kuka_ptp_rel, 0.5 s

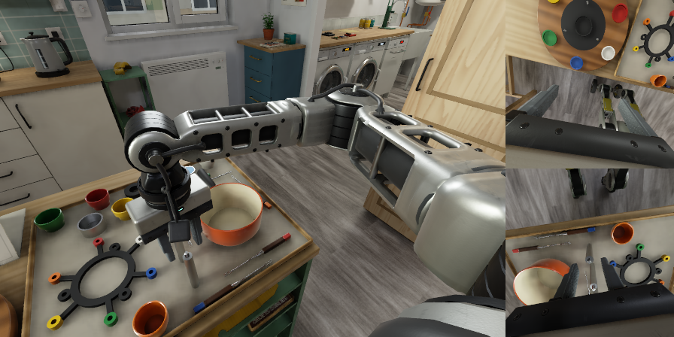R joints 83 33 -85 112 -95 93 -106, 386 -89 149, 0 0 -100, -8 100 0, 41. L joints 117 78 -94 121 -73 106 -135, 330 330 287, 0 0 -100, 0 -100 0, 110. Torso joints 439. Base. Head -34 37. Camera 112 -49 506, 66 -45 -61, -56 -83 0

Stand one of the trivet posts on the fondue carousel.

R: PTP_REL {A1 -2.14, A2 -0.01, A3 -1.58, A4 -0.49, A5 -2.70, A6 -1.93, A7 -0.40}
L: PTP_REL {A1 0.01, A2 0.14, A3 0.01, A4 0.02, A5 -0.02, A6 0.04, A7 -0.11}
